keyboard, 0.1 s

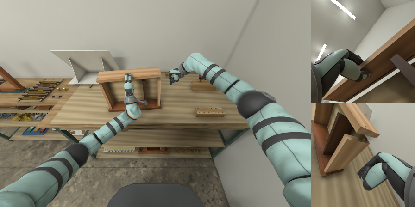R 97 395 552, -9 100 0, -62 -6 78, 0, tips 18 37 68, 15 40 104, 5 37 63. L -141 322 510, -14 -18 97, 9 98 20, 8, tips 13 -27 104, 18 -47 105, 6 -49 105. Base. Head 0 42. Camera 585, 0 72 69, 100 0 0

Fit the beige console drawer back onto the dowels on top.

L> f1 x8
